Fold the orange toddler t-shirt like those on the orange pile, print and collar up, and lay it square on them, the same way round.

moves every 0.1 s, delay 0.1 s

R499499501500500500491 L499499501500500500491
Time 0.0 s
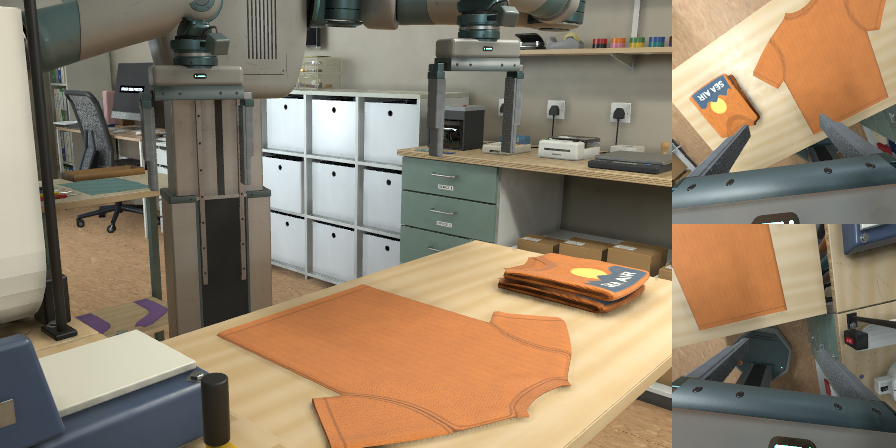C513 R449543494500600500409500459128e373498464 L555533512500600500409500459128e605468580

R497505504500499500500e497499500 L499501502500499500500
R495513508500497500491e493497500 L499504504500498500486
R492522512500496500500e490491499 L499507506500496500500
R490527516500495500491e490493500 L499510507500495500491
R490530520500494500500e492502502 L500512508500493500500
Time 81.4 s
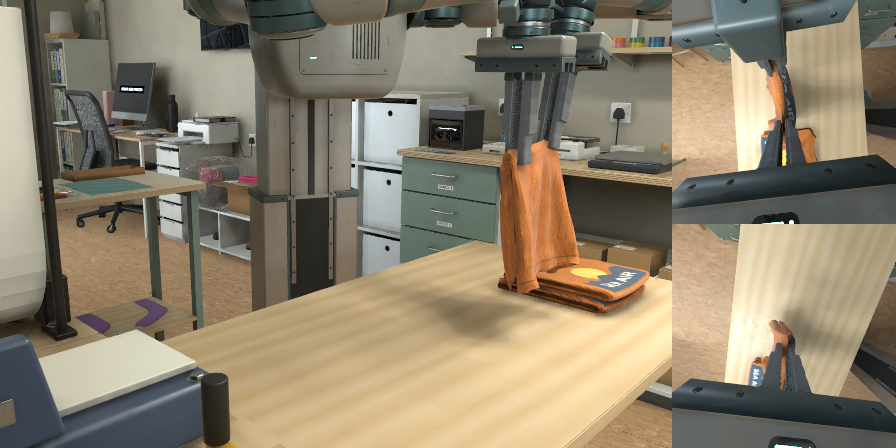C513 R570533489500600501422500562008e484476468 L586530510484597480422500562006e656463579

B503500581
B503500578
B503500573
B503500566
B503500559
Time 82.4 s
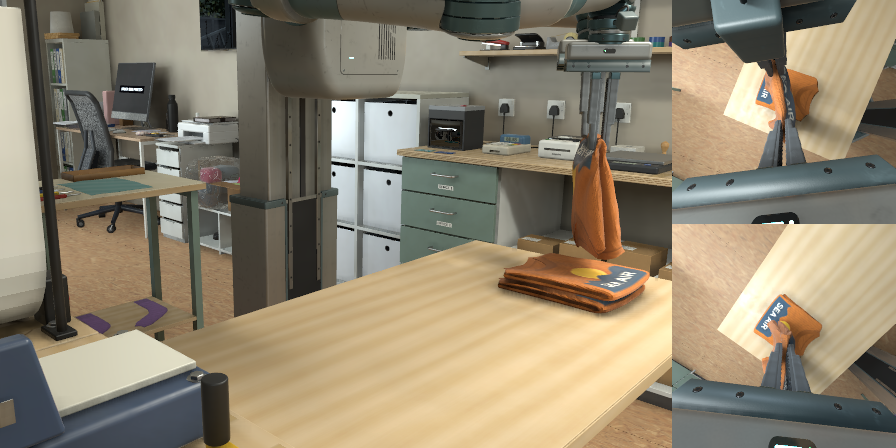C513 R613533531500600500403500524008e546476476 L619530557494597475403500524006e652463652

hold
R498499499
hold
hold
hold
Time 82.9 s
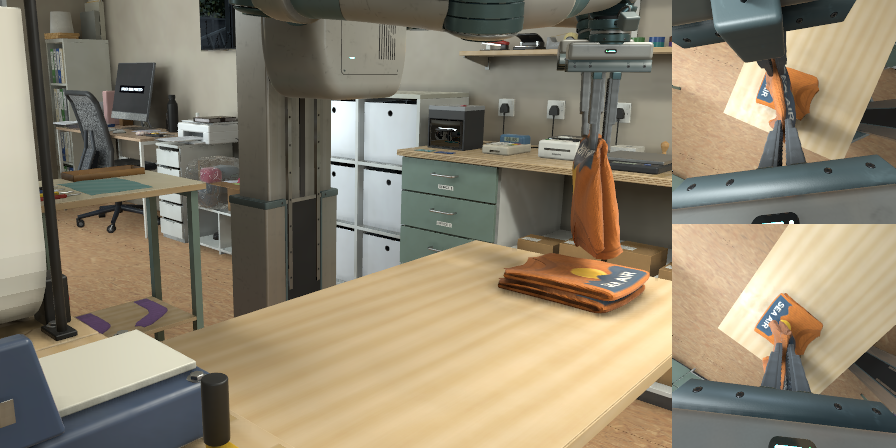C513 R613533531500600501403500523008e548476477 L619530557494597475403500523006e652463653

hold
hold
hold
hold
hold
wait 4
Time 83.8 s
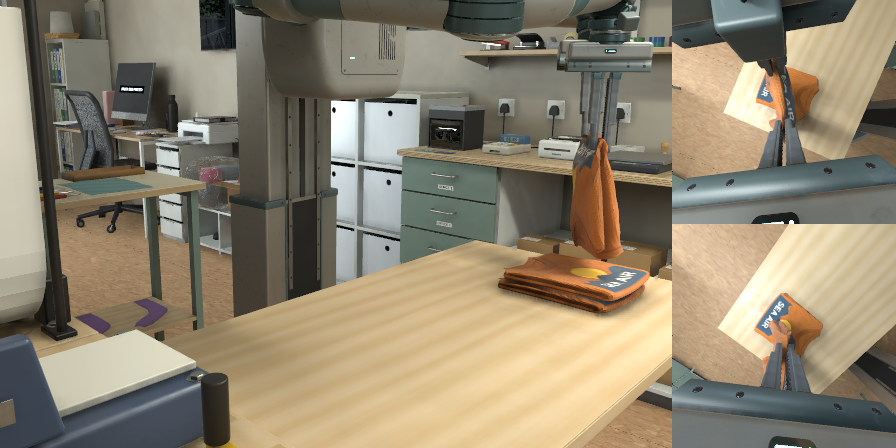C513 R613533531500600501403500523008e548476477 L619530557494597475403500523006e652463653

R494499501500501500500 L495499500500501500500
R490499503499503500500 L492499500499503500500
R483499505499505499500 L488499501499505500500
R478499506500507499500 L485499503500507500500
R473499507500509500500e491496489 L481499505500509500500
R469499509500510500500e491489488 L478499505500510500500
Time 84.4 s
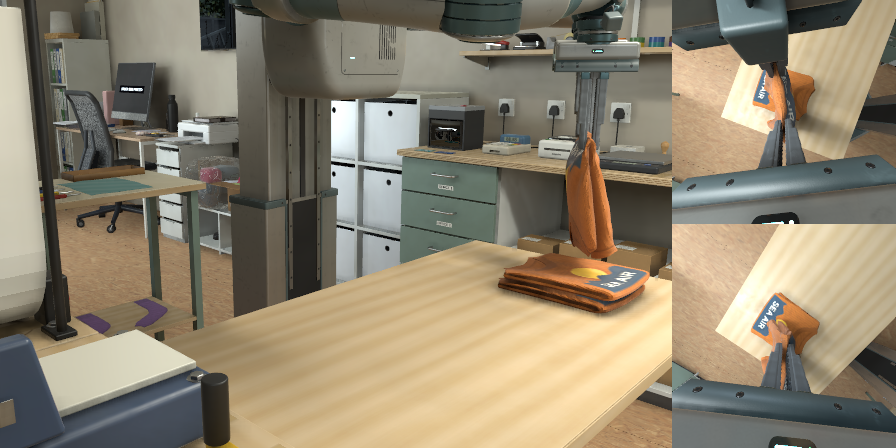C513 R608533532501600500404501529008e546477475 L616530558492597475404500529006e652463653

R466499510500512501500e491491489 L476499506500512500500
R463499513501512501500e491496490 L474499508500512500500
R461500514501513501500e492503493 L473500509500513500500
R460500515500514500500 L472500510500514500500
R459500516500514500500 L471500510500515500500
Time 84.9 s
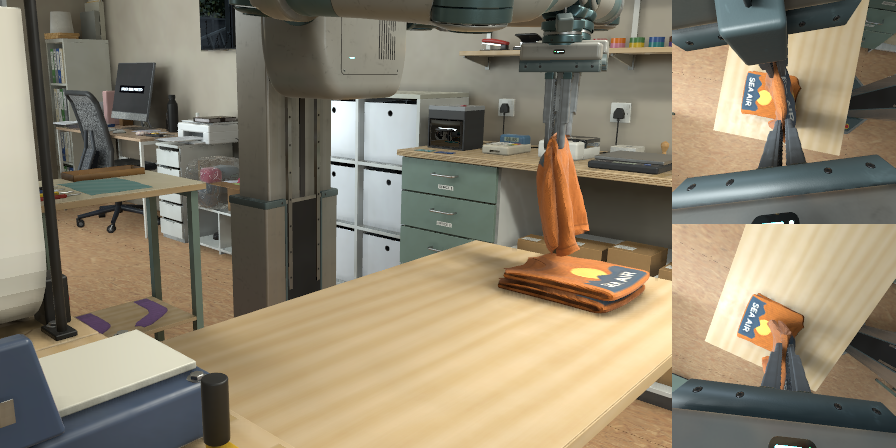C513 R594533537500600500411500545008e543475471 L606530561488597477411500545006e652463652

R459501518500515500500 L470501510500515500500
R460502519500514501500 L471502511500514500500
R462503518500514501500 L472503511500514500500
R466504517500512501500 L474504511500512500500
R470506516501510500500 L477506510501510500500
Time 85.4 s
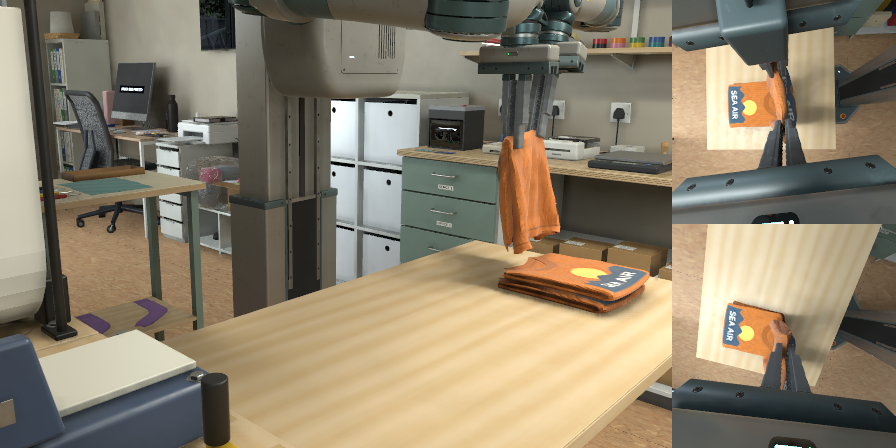C513 R580534544500600499421501561008e541477470 L596531565484596479421500561006e652464650

R475509514501507500500 L481509509501507500500
R480513512500505500500 L484513508501505500500
R485514509500504500500 L488514506500504501500
R490513507 L492513505
R493508504 L495509503
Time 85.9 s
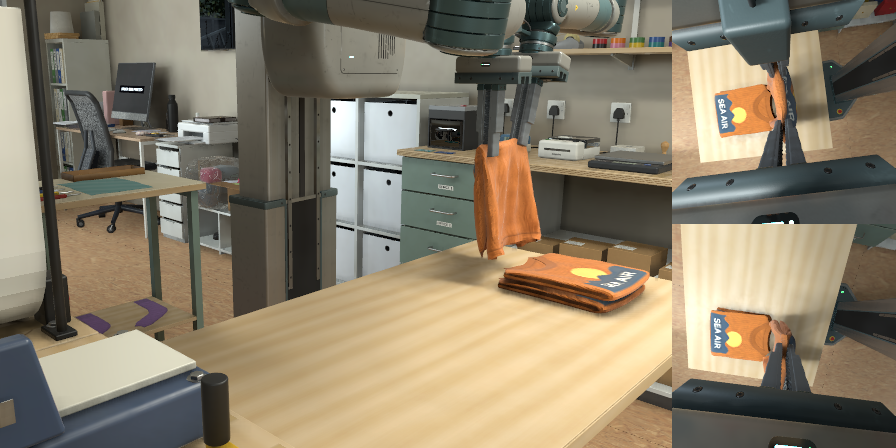C513 R570539550500600500428500569008e541482471 L588536569482597481428500569006e652467648

R496504502500501500500 L497504501500501500500
hold
hold
hold
hold
hold
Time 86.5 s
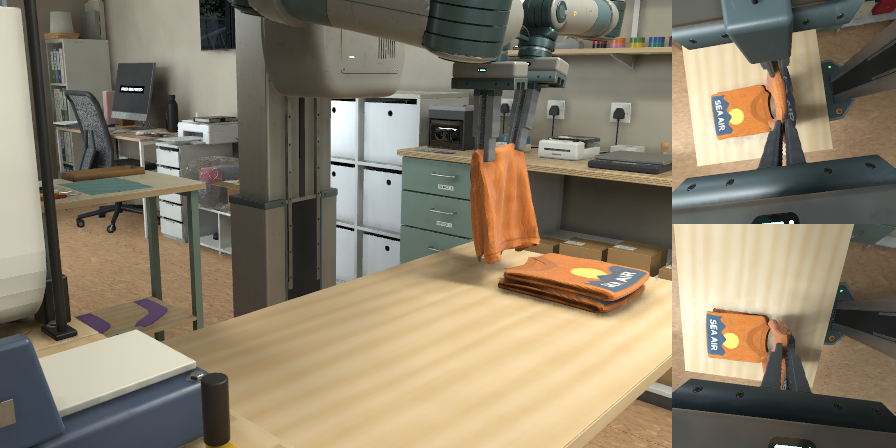C513 R569541550500600500428500570008e541484472 L588538569481596482429499570006e652469648

hold
R499500500
hold
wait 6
R500502498 L499503500500500499500
R501506496 L499507499
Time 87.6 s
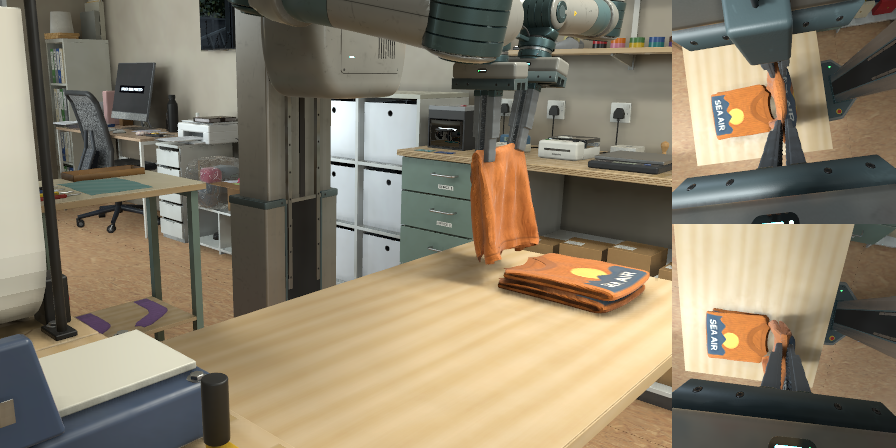C513 R569541551500600500428500570008e541484472 L588538569481596482429499570006e652469648

R503509495501501501500 L501511497
R504510494 L503512495501500500500
R506510493502500501500 L506511493502500501500
R507509491502500501500 L507510491
R509508489502500502500 L509509489502500502500e501500495
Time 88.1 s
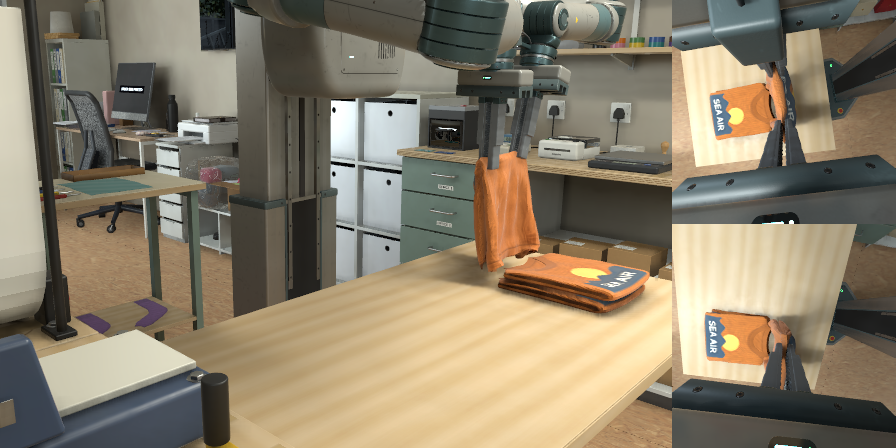C513 R570544549499600501429499570008e539486470 L589541568482597482428499570006e652472647

R511508487502500502500 L511509487502500502500e501501494
R513508486502500502500 L514508485502500502500
R514508486503501502500 L515508485502500502500
R514509485503501502500 L515509484503500502500
R514509485503501502500 L515510484503500503500
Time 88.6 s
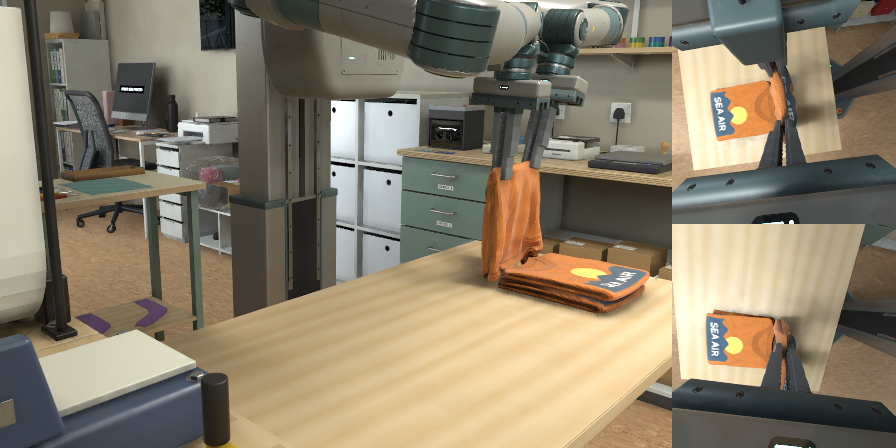C513 R576548544495600504429494570008e536488468 L594546562478597485428495570006e652473644

R515510484503500503500 L515511484503500503500
R516510484503500503500 L516511484503500503500
R516511483503500503500 L517511483503500503500
R516512483503500503500 L517512483503500503500
R515513483503500503500 L517513482503500503500
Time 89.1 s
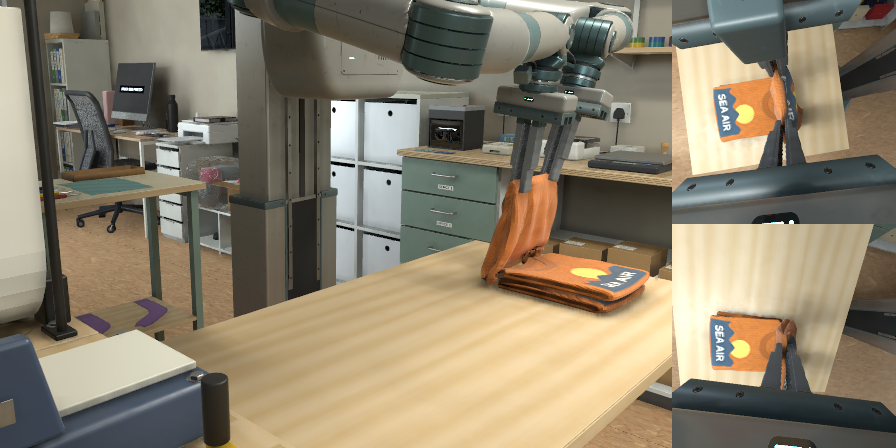C513 R583553537491599509429487569008e534490467 L602551556474596490429488569006e652475640

R516514483503500503500 L516514483503500503500
R516514484503501503500 L516515482503500503500
R516514484504501503500 L517515483503500503500
R515515484504500503500 L517516483504500504500e498506477
R515515484504500503500 L517516483504500504500e497509476
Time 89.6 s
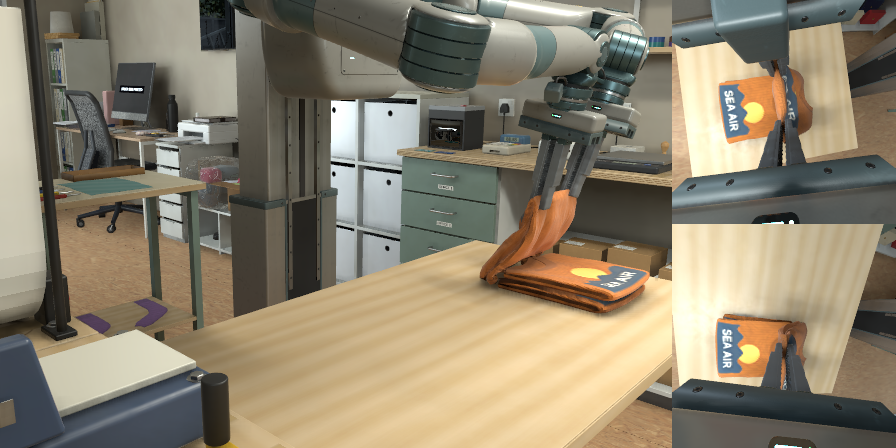C513 R590559530486598514430480569008e533493467 L609557548469595495430481568006e652479633

R515516484503500503500 L516517483504500503500e497508477
R515516485503500504500 L515517484503500503500
R514516485503500504500 L515517484503500503500
R514516485503500503500 L515517485503500503500
R514516485503500503500 L514517485503500503500
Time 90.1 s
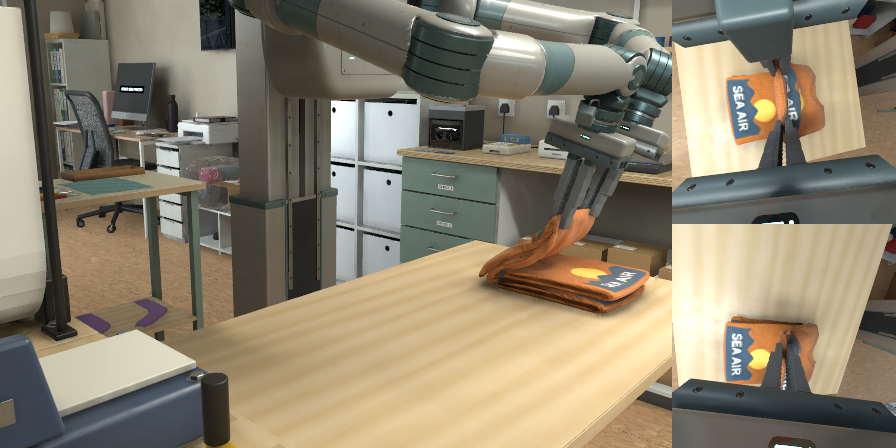C513 R596565524481596519431473567007e535496470 L616564542464593499431474567006e650482624

R513516486503500502500 L514517485503500503500
R513515486503500502500 L513516485503500502500
R512515486503501502500 L513516486503500502500
R512515487503500503500 L512516487503500502500
R511515488 L512516488502500502500
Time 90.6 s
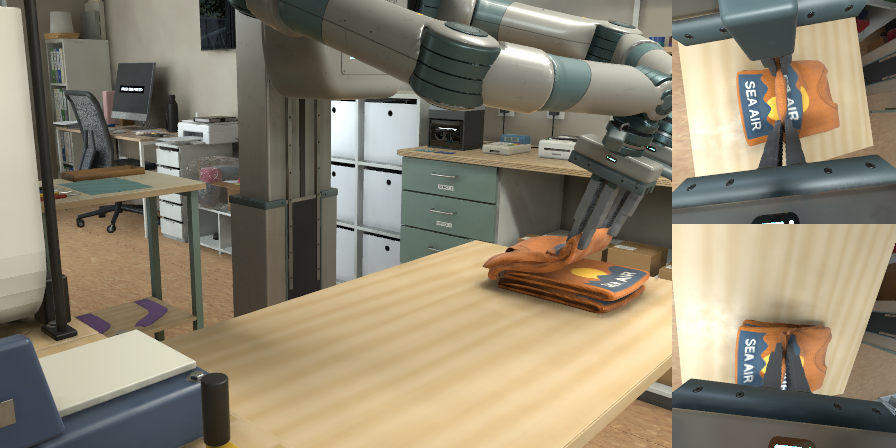C513 R602572518476594523432467566007e538498474 L622571536459591504432467566006e648487615

R511514489502500502500 L511515489502500502500
R510513490502500502500 L510514490502500502500
R509513490 L509514490502500502500
R508512490501500502500 L509513490502500502500
R508512491501500502500 L508512491502500501500
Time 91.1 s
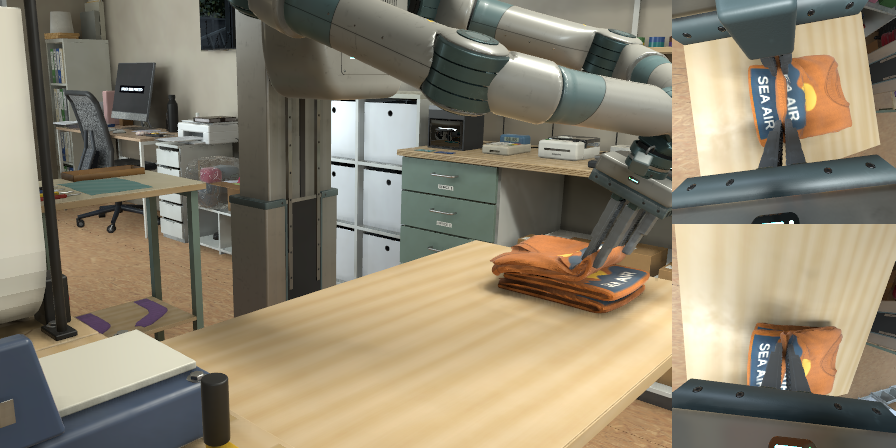C513 R607578513473592527434461565007e543500480 L627578531456590507434462565006e644492606

R507510492 L507511492502500501500
R506509493501500501500 L505510493
R505508494 L504509494501500501500
hold
L502503498
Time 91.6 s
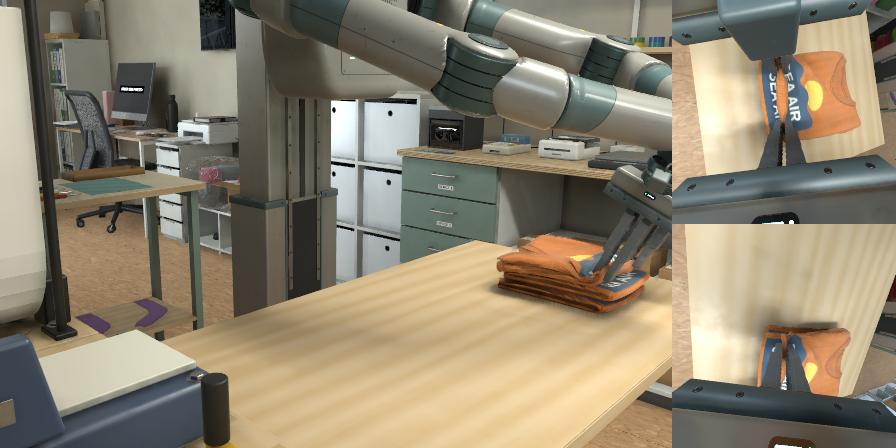C513 R611583509470591529435458563008e548501487 L631583527453588510435459564006e640496598

L501502499
hold
hold
hold
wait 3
R501500497498501497510 L502500498497500496509e503495502
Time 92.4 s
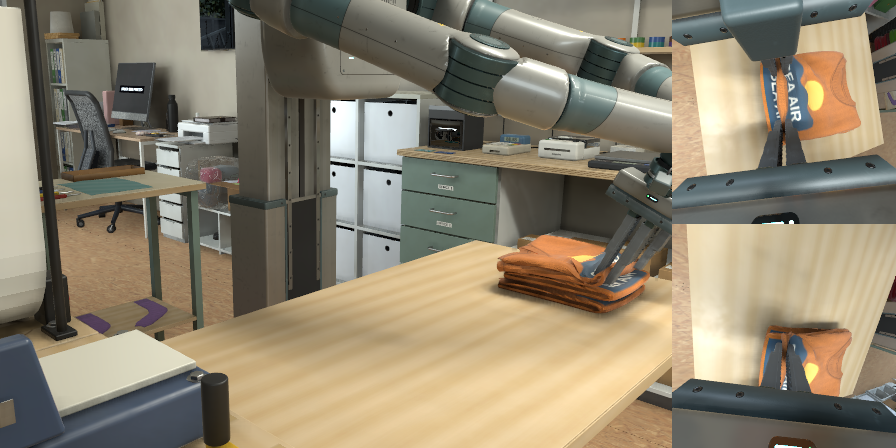C513 R611584509470591529435458563008e549501489 L631584527453587510435457563006e639496597

R502499496496501495519 L504499496495500494520
R504498494494500493500 L505498495493500492500
R504497494492500492500 L504495495492500492500
R503496496491500491500 L502494497492500492500
R501495497491500490500 L501492498491500492500
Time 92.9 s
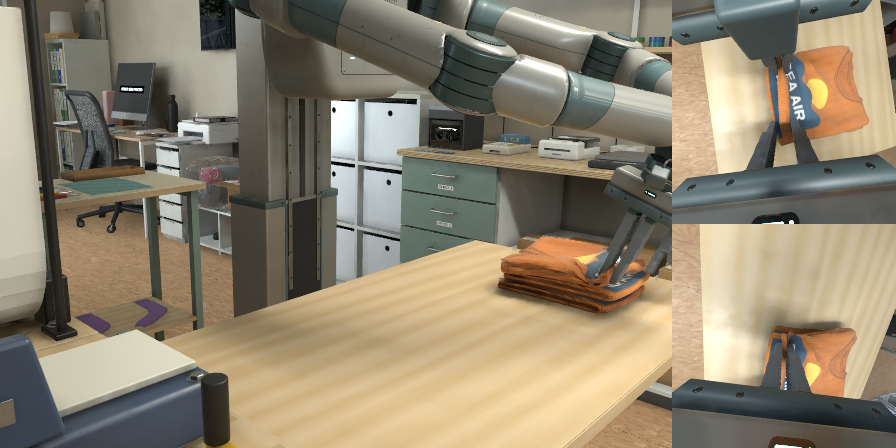C513 R613583507476594524433466566011e547500485 L633583525460592504432468566026e642494601

R502495497492500491500 L501493497492500492500
R503496495493500492500 L503494496493500493500
R505497494494500493500 L504496494494500494500
R506498494495500494500 L505498494494500494500
R507498493495500494500 L506498493494500494500
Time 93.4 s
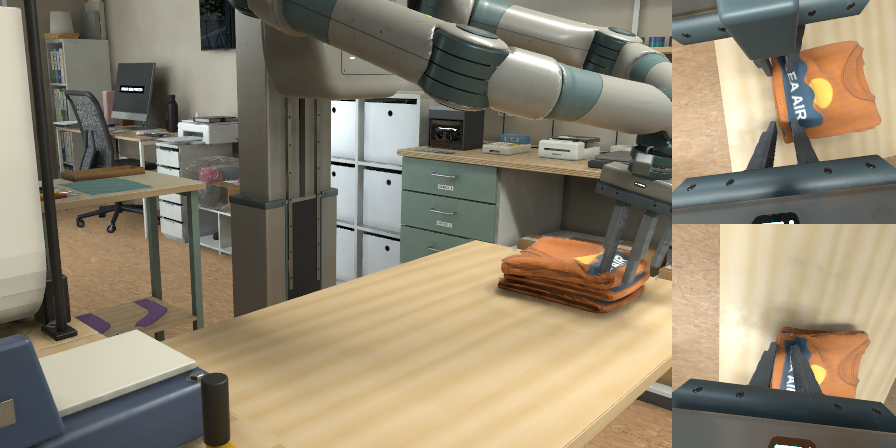C513 R615582505487598513430482569027e542499478 L635581523470595494430482569026e645491608

R506498493495500494500 L506498493494500494500
R506498493494500494500 L506498494494500494500
R506498492494500494500 L505498494494500495500
R506498493494500494500 L505498494495500495500
R507497492495500494500 L505498494495500494500e501497502
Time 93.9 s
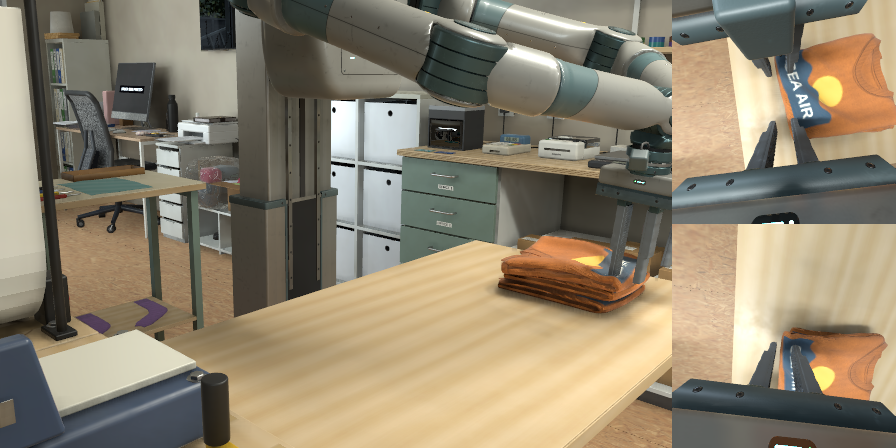C513 R618582502495600505429493570027e541497476 L638581520478596486429494570026e646490611

R507498493495500494500 L505498493494500494500e502495502
R506497493495500495508 L505497493494500494508e501498503
R503492495496500496500 L504491495e501497501
R501484497498500498508 L502484498499500498508e501494500
R498477498 L500477501e503488499
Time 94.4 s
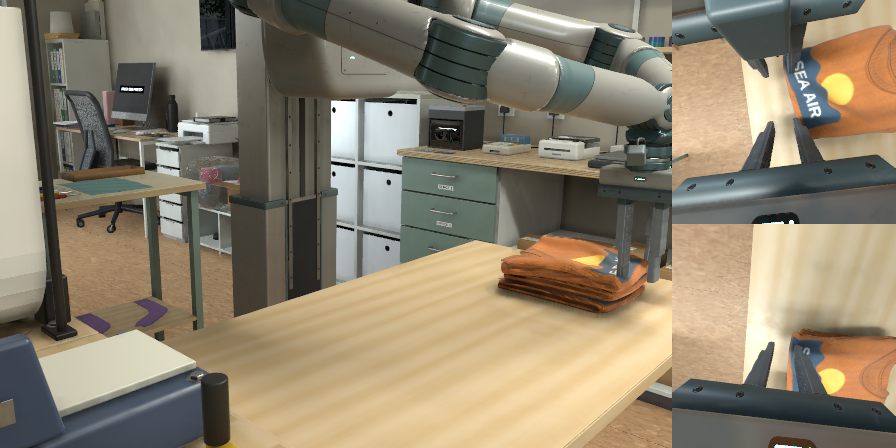C513 R621580500502600498428503570044e540496475 L640580518485597479429504570042e647489613

R495473500500500500508 L499473503501500499508
R492470501 L497471506
R488469503501500501508 L495469510502500499509
R484469504 L491469514
R479469505501501501507 L489470518502500500508
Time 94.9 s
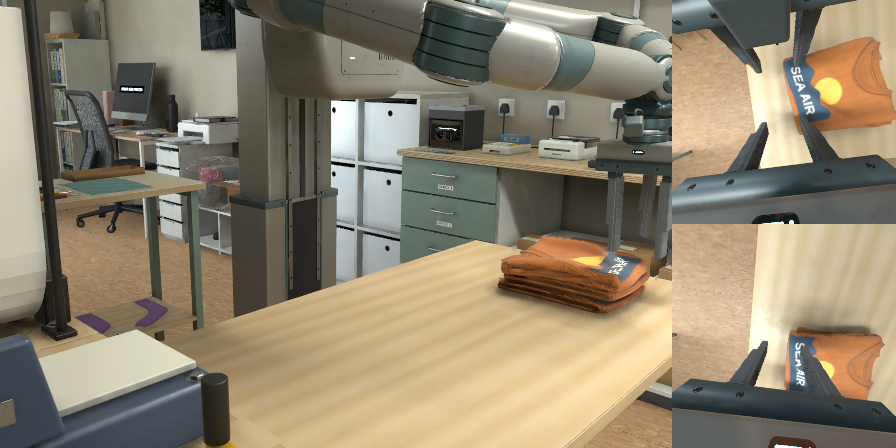C513 R619569500502600498428503570059e539490471 L640569520486597480429504570059e649483616

R473471508 L487472522
R469473510501500501503 L485474526502500500500
R465476511 L483476530502500500500
R462479512501500501500 L480479532502500500500e504486522
R461482513 L480483534502500500500
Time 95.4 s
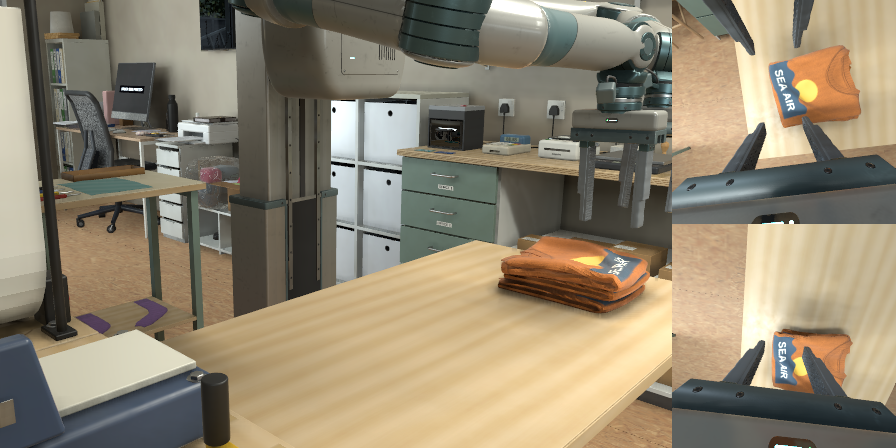C513 R607558503502600499429502570069e532485464 L634558530486597482429503570067e651476624

R461485512501500501500 L480486534502500500503
R463488512 L481489533
R467491511 L483491528
R477494507501500501500 L488494519
R487497504 L493497510
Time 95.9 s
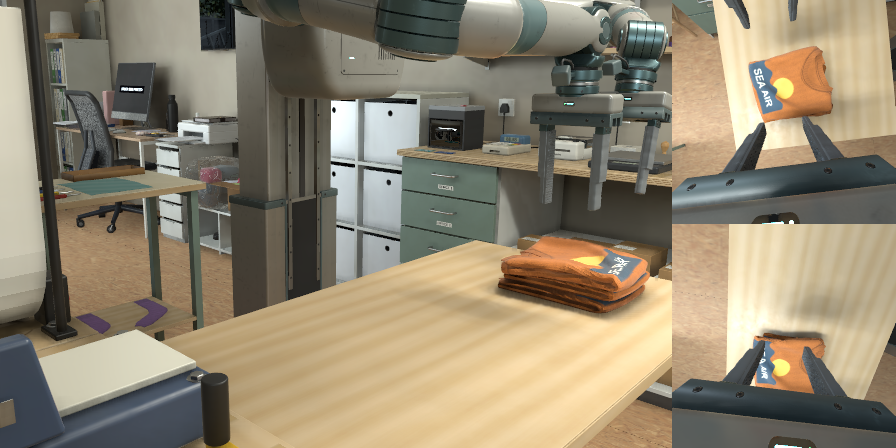C513 R593553508501600500429501570069e525483458 L627553543487598484428502570070e653472635

hold
R498500500500500501500
hold
hold
hold
